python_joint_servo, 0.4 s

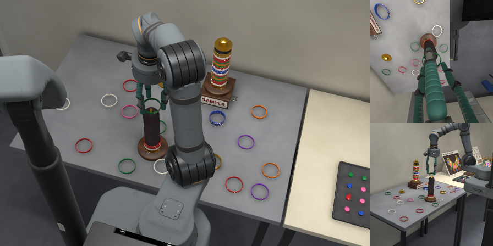R joints 4 -43 8 113 -18 68 76, 444 175 251, 0 1 -100, -83 -55 0, 58. Torso joints 782. Base. Camera -396 -156 1388, 57 15 -81, 29 -96 3
arm.servo_j([0.071, -0.750, 0.147, 1.977, -0.321, 1.195, 1.334])
arm.gripper.move(0.058)
torso.move(0.782)
base.move(0.000, 0.000, 0.000)

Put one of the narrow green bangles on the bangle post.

arm.servo_j([0.073, -0.753, 0.166, 2.005, -0.302, 1.137, 1.354])
arm.gripper.move(0.054)
